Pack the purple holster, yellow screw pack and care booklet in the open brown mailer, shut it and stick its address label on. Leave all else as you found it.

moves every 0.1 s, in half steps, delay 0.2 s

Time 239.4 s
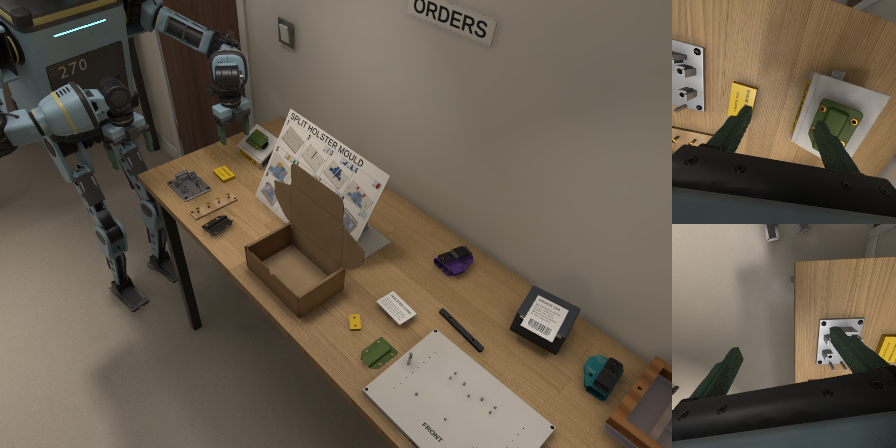C543 R353725565500600501562500579110e288677524 L423731606500600500574500568078e406688680

L472510443500506500500
L486506468500504498500
L494502489
L498500498498500500500
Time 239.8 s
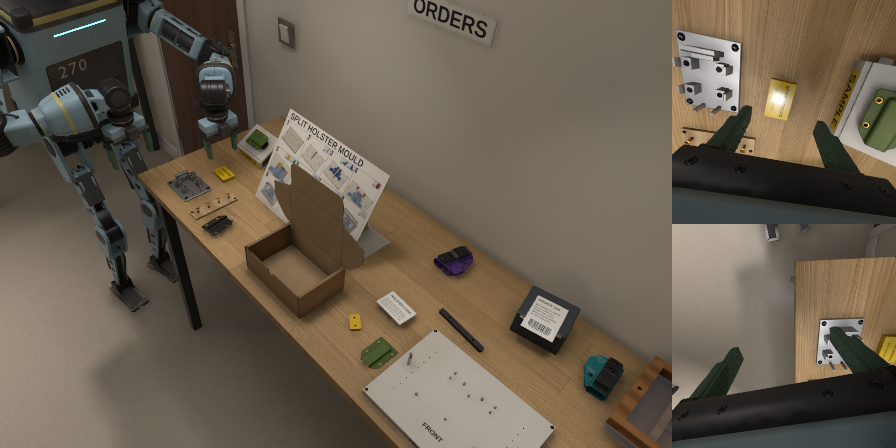C543 R353725565500600501562499579110e288677524 L415734589500600501578500563078e401688664

L500500502
R500500500500500500496
R494498503512510500500 L500510500
R485496508528526498500 L500526500
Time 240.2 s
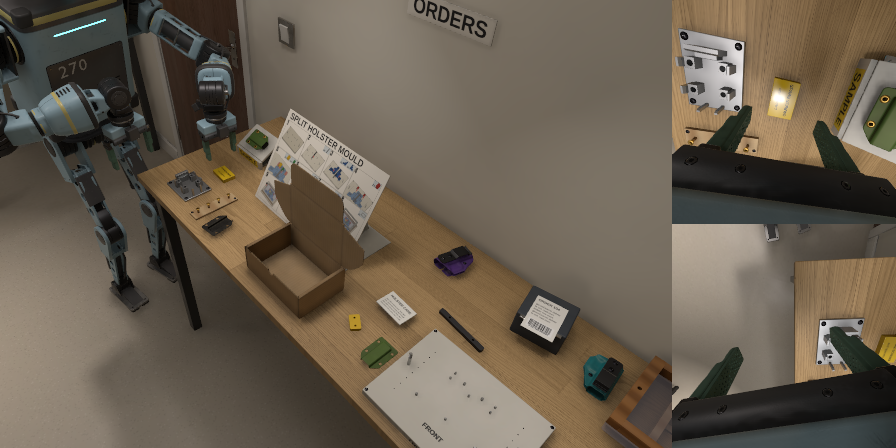C543 R353725565500600501562499579110e288677524 L414734588500600500578500562078e400688663

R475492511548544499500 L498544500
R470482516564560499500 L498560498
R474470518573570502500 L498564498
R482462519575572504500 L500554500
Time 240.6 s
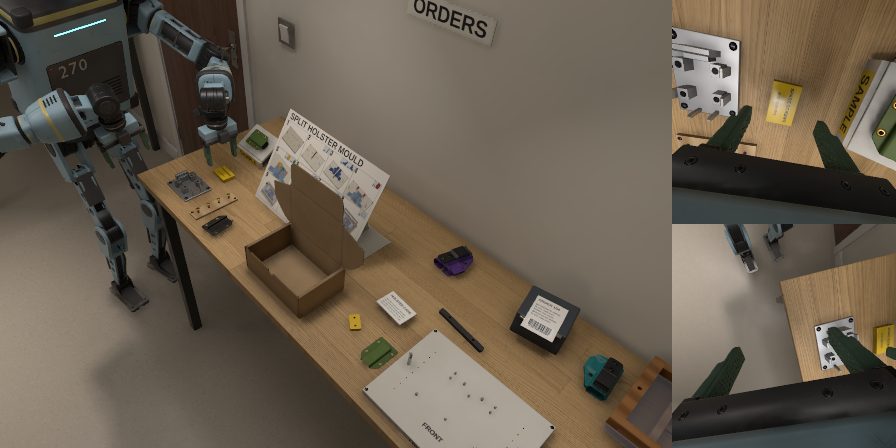C543 R350723567504596527579480558106e280680522 L414741588500600500578500562078e399691663

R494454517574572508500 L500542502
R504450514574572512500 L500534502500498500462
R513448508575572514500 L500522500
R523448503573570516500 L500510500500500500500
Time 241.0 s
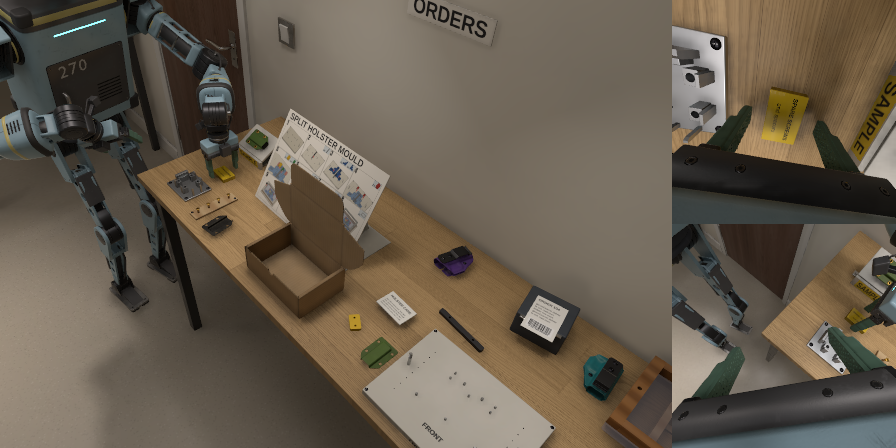C543 R347714570527569567595470492106e259687519 L414753588500600500578500562078e397696663

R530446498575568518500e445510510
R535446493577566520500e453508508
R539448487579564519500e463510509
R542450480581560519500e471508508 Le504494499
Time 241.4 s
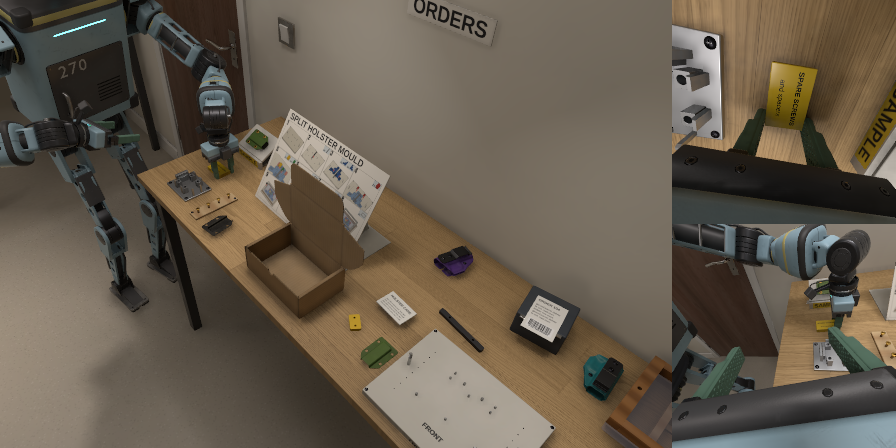C543 R352702570559534573576505436106e244690521 L414755588500600500578500563044e396697663

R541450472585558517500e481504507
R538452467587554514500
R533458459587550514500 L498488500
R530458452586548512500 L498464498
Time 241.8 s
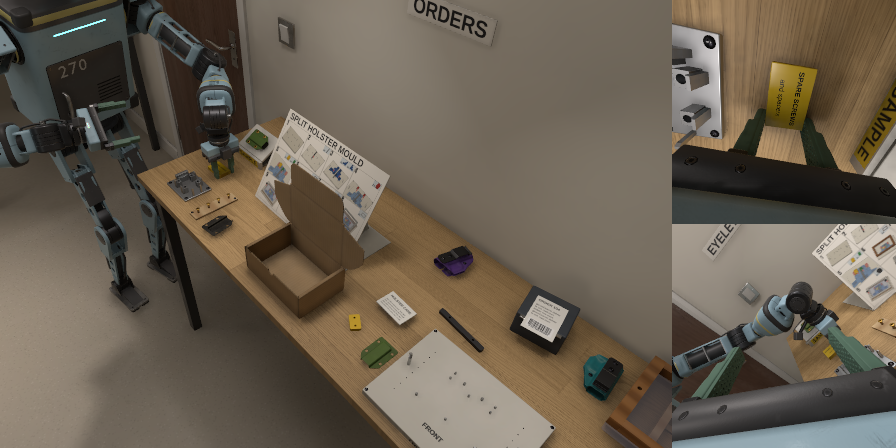C543 R361691565586504551539559430106e238692523 L414755588500600500578500563044e396696663

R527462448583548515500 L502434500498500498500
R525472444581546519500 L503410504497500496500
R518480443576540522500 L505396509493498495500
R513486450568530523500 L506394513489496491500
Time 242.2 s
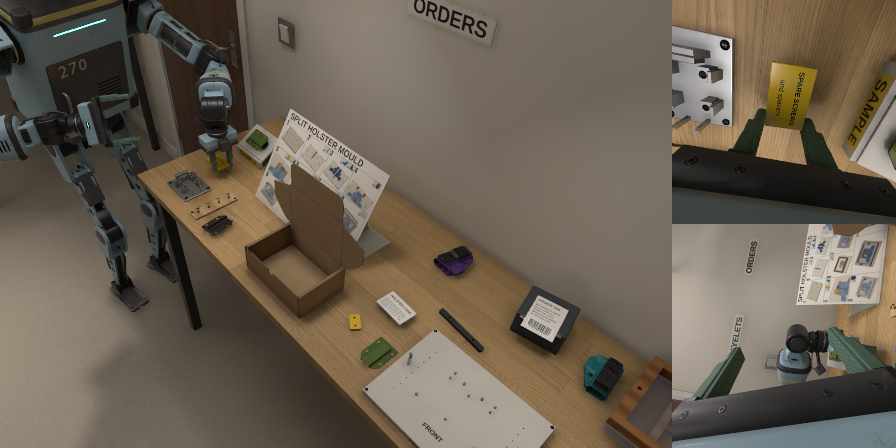C543 R367682555599493515511596473106e240686520 L414744588501600499578500563044e398693664

R506486455564526524500 L511394519486496488500e530466540
R500484458564526526500 L511394523482496484500e531464546
R495484460564528528500 L512394527479494481500
R489482463564530528500 L514394526479494481500
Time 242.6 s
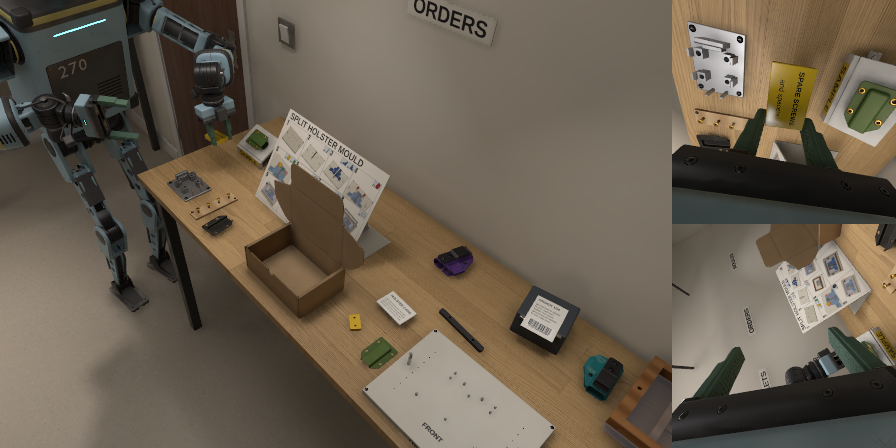C543 R369679544599510492492596525106e244679517 L416721591509599490576500565044e404686670

R479482466566534527500 L514396526479496481500
R471480468569540531500 L514396526477496481500
R462478471573548532500 L511410523482494484500e515462534
R454478474575556534500 L508432517486496490500e514456530
